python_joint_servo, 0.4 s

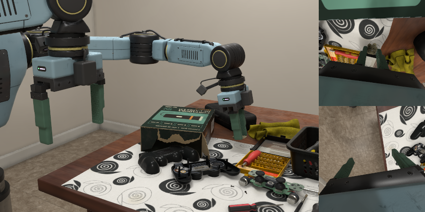R joints 106 21 -90 83 -76 98 -117, 480 -79 171, 0 0 -100, 0 100 0, 110. L joints 89 42 -89 57 86 -77 15, 621 386 40, 23 0 -97, 0 100 0, 27. Torso joints 111. Camera 904 -483 364, -51 82 -27, 85 53 0
right.servo_j([1.845, 0.368, -1.567, 1.447, -1.327, 1.702, -2.044])
right.gripper.move(0.110)
left.servo_j([1.550, 0.740, -1.552, 0.998, 1.499, -1.343, 0.267])
left.gripper.move(0.027)
torso.move(0.111)

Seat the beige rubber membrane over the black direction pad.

left.servo_j([1.555, 0.706, -1.554, 0.975, 1.515, -1.370, -0.116])
left.gripper.move(0.026)
